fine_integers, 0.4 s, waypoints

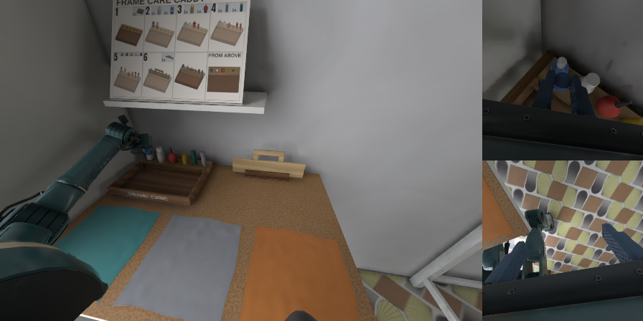R 255 -352 180, 0 1 -100, 0 -100 -1, 110. L 585 638 130, 63 44 -64, 56 -83 -1, 23. Base. Head 18 33. Camera 114 27 474, 80 26 -55, 31 -95 0
25531,-35197,18028,-31345,17,36,11000,58503,63815,12976,-25196,-7729,-11716,2278,0,0,0,3139,5775

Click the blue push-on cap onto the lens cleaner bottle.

25524,-35193,18030,-31342,16,39,11000,59845,64981,12998,-25102,-7767,-11816,0,-1,0,0,3134,5779
